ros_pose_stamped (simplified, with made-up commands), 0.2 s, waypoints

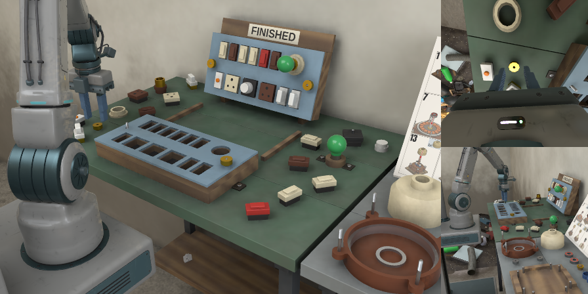R 373 291 42, -1 -1 -100, 27 -96 0, 40. Camera -324 -735 565, 67 58 -47, 64 -77 -4
pose: {position: {x: 0.3732, y: 0.2906, z: 0.0420}, orientation: {x: 0.991, y: 0.135, z: -0.003, w: 0.002}}
gripper: {position: 0.0401}

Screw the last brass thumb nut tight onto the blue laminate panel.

pose: {position: {x: 0.3731, y: 0.2907, z: 0.0295}, orientation: {x: 0.991, y: 0.135, z: 0.001, w: 0.002}}
